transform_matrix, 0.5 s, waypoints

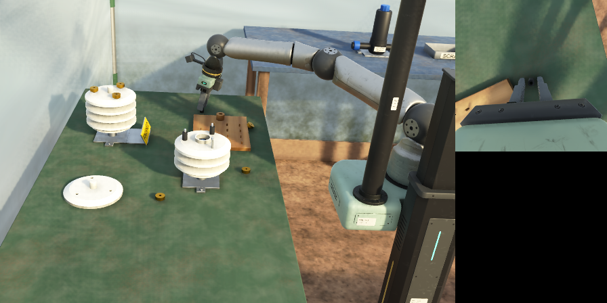R 493 591 28, 7 20 -98, 94 -34 0, 26. Base. Camera -1235 608 774, 88 -6 -47, -3 -100 6
matrix: 0.330 0.941 0.069 0.493 0.921 -0.337 0.195 0.591 0.207 -0.001 -0.978 0.028; gripper: 0.026
base: 0.000 0.000 0.000

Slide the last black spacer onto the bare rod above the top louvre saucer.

matrix: 0.330 0.941 0.070 0.493 0.921 -0.338 0.195 0.591 0.207 0.000 -0.978 0.017
